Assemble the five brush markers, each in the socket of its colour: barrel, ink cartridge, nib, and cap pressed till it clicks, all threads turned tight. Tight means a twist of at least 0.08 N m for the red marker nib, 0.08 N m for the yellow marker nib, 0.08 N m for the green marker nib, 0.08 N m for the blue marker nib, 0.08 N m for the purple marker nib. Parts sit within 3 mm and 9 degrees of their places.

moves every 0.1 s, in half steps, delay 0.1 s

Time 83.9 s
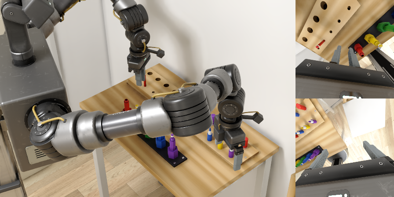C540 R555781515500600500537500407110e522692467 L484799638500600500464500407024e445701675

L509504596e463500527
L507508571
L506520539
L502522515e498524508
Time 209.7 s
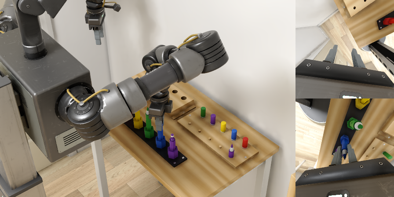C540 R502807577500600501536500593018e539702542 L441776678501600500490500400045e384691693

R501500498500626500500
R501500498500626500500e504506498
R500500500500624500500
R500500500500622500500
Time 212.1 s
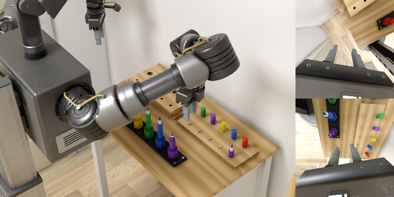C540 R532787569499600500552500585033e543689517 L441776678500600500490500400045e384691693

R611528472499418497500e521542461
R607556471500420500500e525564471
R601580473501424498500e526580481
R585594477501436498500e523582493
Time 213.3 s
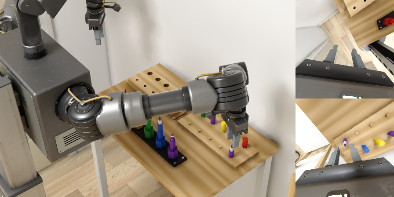C540 R566811560500600500467500594033e550711509 L441776678500600500490500400045e384691693

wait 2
R499510502
R499526502
R499552502
R497570501
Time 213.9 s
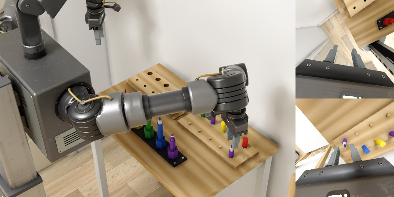C540 R566813560500600500467500594033e550712509 L441776678501600500490500400045e384691693

R500562500e504552505
R500538500500500500479e503540499
R501516498
hold
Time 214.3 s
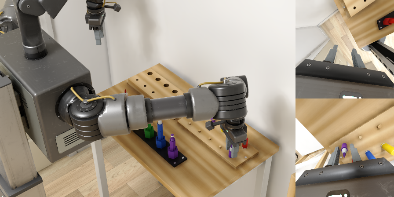C540 R566825560500600499467500594033e551722511 L442777678500600500490500400045e384691693

hold
hold
hold
R500498500500500500493
R498490499500500500504
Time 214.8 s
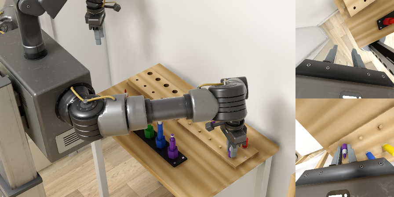C540 R566825560500600500467500594018e551722511 L441776678500600500490500400045e384691693

R497474501
R497442501500494500500
R493412500500484500500
R476392502500456500500
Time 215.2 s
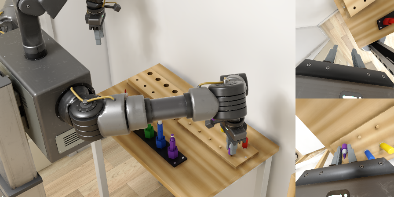C540 R566820560500600500466500594018e551719510 L442776678500600500490500400045e384691693

R458392503500428500500
R444410503500404500500e486426489
R440438503499394502500e486440496
R440470503499390502500e489460507
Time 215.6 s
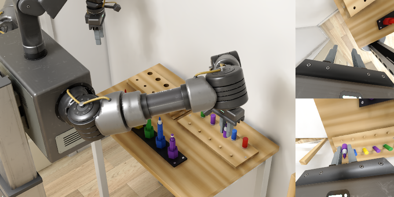C540 R558799561501600500428500569018e549704506 L441776678500600500490500400045e384691693

R439490505499388502500
R440500503500388500500
R440500503500390500500
R437500504500388500500
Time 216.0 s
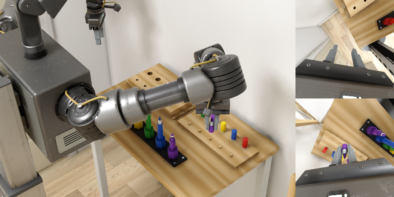C540 R546795562500600500400500497018e547698507 L441776678500600500490500400045e384691693

R439500505500388500500e492484525
R439500505499388502500e491480527
R439500505499388502500
R439500505500388500500
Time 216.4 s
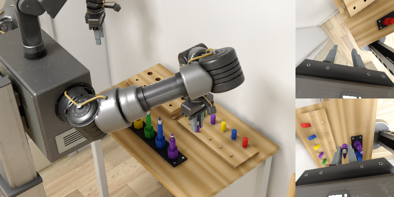C540 R533795562500600500432500426018e546694511 L441776678500600500490500400045e384691693

R439500505500388500500
R440500503500390500500e489486533
R442500502499396502500
R454506502499418502500
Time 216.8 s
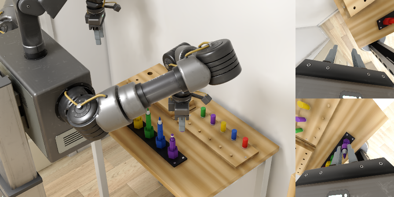C540 R520795563501600500506500400018e544692518 L441776678500600500490500400045e384691693

R470512503500444500500
R486514501500470500500
R496512500
R500508500
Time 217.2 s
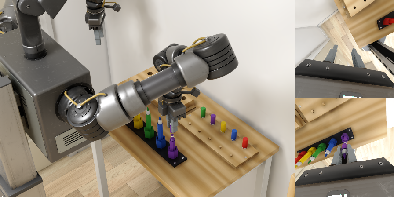C540 R513797564500600500549500413018e543693523 L441776678500600500490500400045e384691693

hold
hold
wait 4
R499502497
R499508497
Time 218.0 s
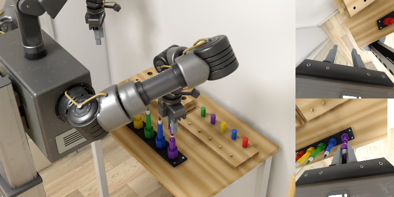C540 R513798564500600500549500413018e543694523 L441776678500600500490500400045e384691693

R499516497
R501524498
R501528498
R500528500
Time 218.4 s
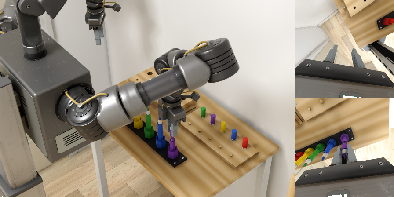C540 R513802563500600500549500413018e544696524 L441776678500600500490500400045e384691693

R500522500
R500512500500504500500
R500506500500524500500e501500503
R500506500500550500500
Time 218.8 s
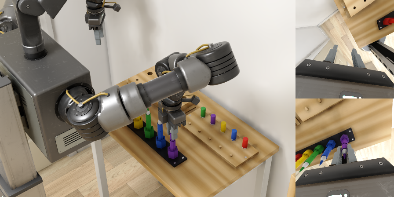C540 R513805563500600500547500412018e545700525 L441776678501600500490500400045e384691693

R500506500500584500500
R500506500500608500500e503504499
R500506500502622501500
R500506500500624500500
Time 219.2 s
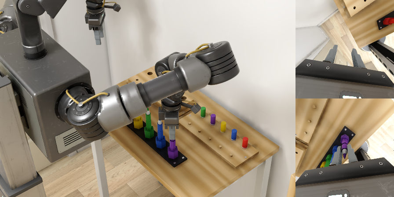C540 R513805563500600500487500401018e545700525 L441776678501600500490500400045e384691693

R500506500500626500500e502504501
R500506500500626500500
R499506497500624500500
R499506497500626500500e503504499
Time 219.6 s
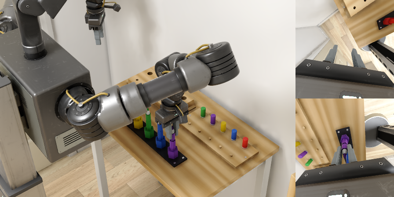C540 R513805564500600500415500447018e545700525 L441776678501600500490500400045e384691693

R501506498502624501500
R500506500500626500500
R498506499500626500500e501504503
R498506499500628500500
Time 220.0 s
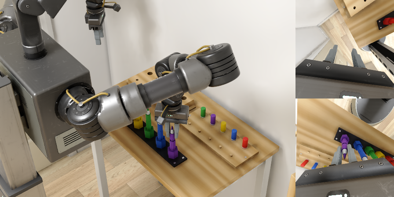C540 R513805564501600500405501531018e545701525 L441776678501600500490500400045e384691693

R501506498499626502500
R501506498501624503500e501506498
R498506499502624501500
R498506499500626500500
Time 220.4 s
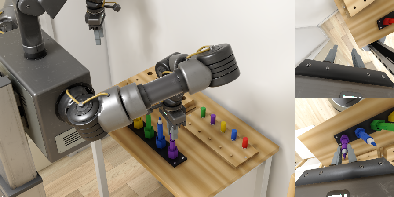C540 R513805563500600500464500593018e545701525 L441776678501600500490500400045e384691693

R498506499499626502500e501504503
R500506500499624502500
R500506500500626500500
R500504500500626500500e504506498
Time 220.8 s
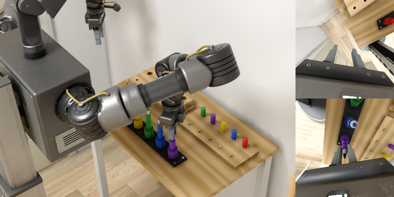C540 R513805563500600500549500587018e545701525 L441776678501600500490500400045e384691693

R501504498502624501500
R500504500502624501500e501504498
R500504500500628500500
R500504500499622502500
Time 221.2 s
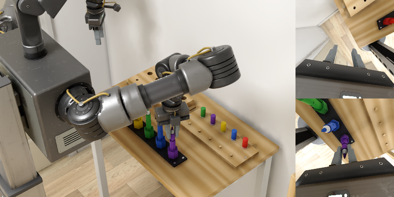C540 R513805563500600500598500518018e546702524 L441776678500600500490500400045e384691693

R500504500499600502500e500504500
R500504500500576500500
R498504499500542500500
hold
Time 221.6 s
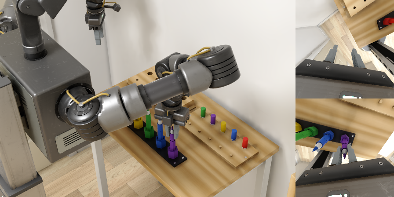C540 R513805563500600500589499455018e546702525 L441776678501600500490500400045e384691693

hold
hold
R500504500500502500510
hold
hold
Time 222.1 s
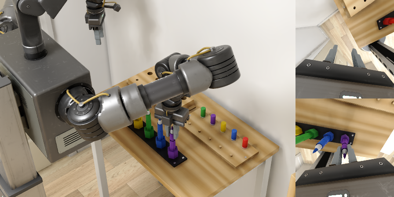C540 R513805563501600500588499453022e546702525 L441776678501600500490500400045e384691693

hold
R498500499500486500500
R498500499500462500500
R500500500500432500500e500496500
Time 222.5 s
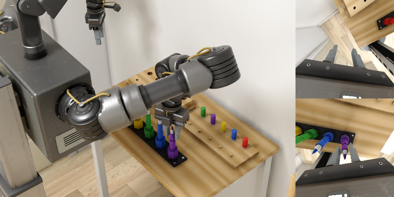C540 R513806563500600500589499455028e546703525 L441776678500600500490500400045e384691693

R500500500500402500500
R500498500500384500500
R500498500500378500500e497494501
R501500498500378500500
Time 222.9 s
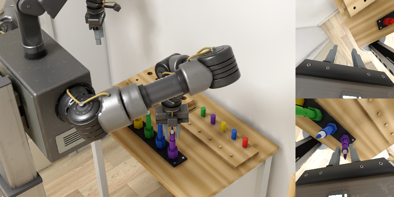C540 R513806563500600500599500516028e546703525 L441776678500600500490500400045e384691693

R501500498500374500500
R500498500500374500500e499498502
R500500500500376500500
R500500500500378500500
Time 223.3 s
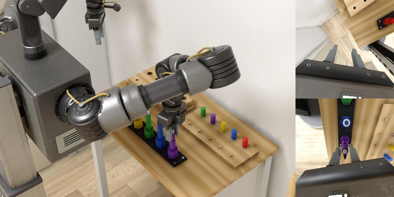C540 R513806563500600500550500587028e546702524 L441776678501600500490500400045e384691693

R500500500500378500500e499496502
R500498500501378498500
R500498500501378498500
R500500500500378500500e500500500
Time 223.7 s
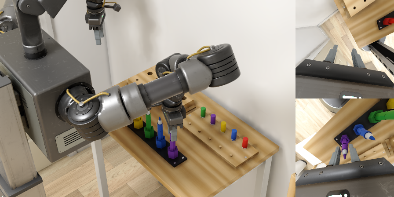C540 R513806563500600500465500594028e545701525 L441776678500600500490500400045e384691693

R500500500500374500500
R500500500500376500500e496492502
R500500500500376500500
R500498500500376500500
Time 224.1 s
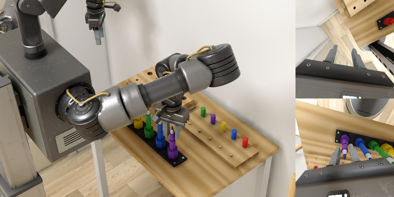C540 R513806563500600500406500534028e545701525 L441776678500600500490500400045e384691693

R500498500500374500500
R499500497500374500500e499496502
R500500500500378500500
R500500500500392500500
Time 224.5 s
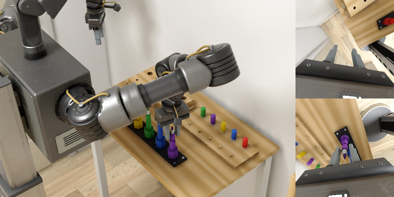C540 R513805563500600500415500448028e545701525 L441776678500600500490500400045e384691693

R500500500500412500500
R500500500500444500483
R500500500500474500500
hold
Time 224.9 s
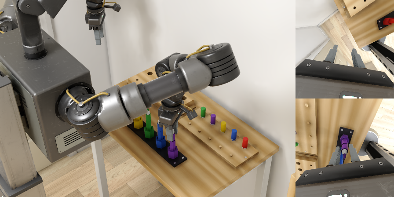C540 R513805563500600500461500408028e545701525 L441776678500600500490500400045e384691693

hold
hold
hold
R500498500500512500500
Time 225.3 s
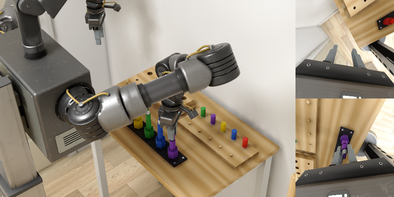C540 R513805563500600500464500407018e545701525 L441776678500600500490500400045e384691693

R500500500500536500504e500494500
R500500500500568500500
R498500499500598500500
R498500499500616500500e500500500
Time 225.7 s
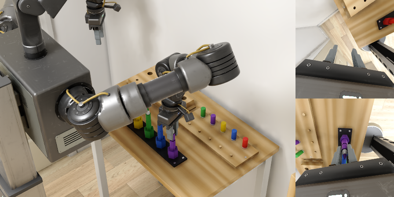C540 R513805563500600500435500424018e545700525 L441776678501600500490500400045e384691693

R498500499500624500500
R500500500500624500500
R500500500500622500500e500500500
R500500500500624500500
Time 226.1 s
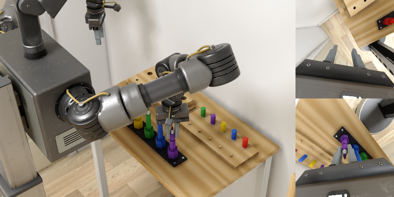C540 R513806563500600500400500500018e545701525 L441776678500600500490500400045e384691693

R498500499500624500500
R498500499500624500500e500502500
R498500499500624500500
R500500500500624500500
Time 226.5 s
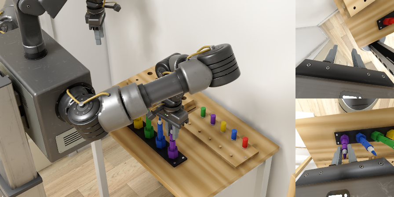C540 R513806563500600500436500577018e545701525 L441776678500600500490500400045e384691693

R500500500500624500500e499500502
R500500500499624502500
R498500499499624502500
R498500499500624500500e503500499
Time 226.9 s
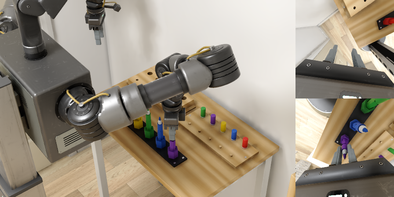C540 R513806564500600500519500598018e545702525 L441776678500600500490500400045e384691693

R498500499500624500500
R498500499500622500500e499500502
R498500499499622502500
R498500499499624502500e501500498
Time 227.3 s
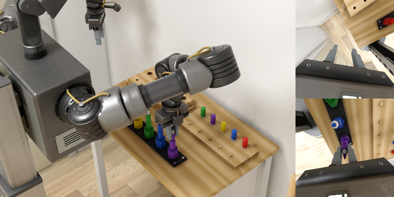C540 R513806563501600500588499548018e546702525 L441777678500600500490500400045e384691693

R500500500502626501500
R498500499500612500500
R498500499500588500500e499498502
R500500500500556500510
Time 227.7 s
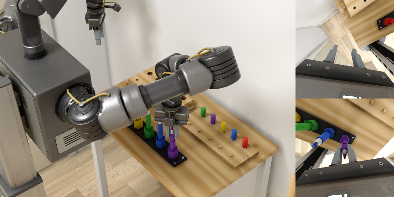C540 R513806563501600500595499469018e546703525 L441776678500600500490500400045e384691693

R500500500499526502500
hold
hold
hold
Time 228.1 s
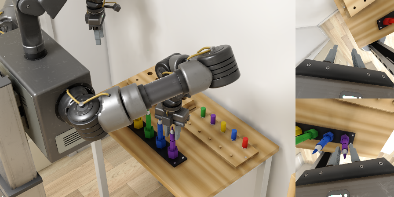C540 R513806563500600499588500452028e546702525 L441776678500600500490500400045e384691693

hold
R498500499500476500500
R498500499500448500500
R500500500500416500500
R501500498500392500500e500496500
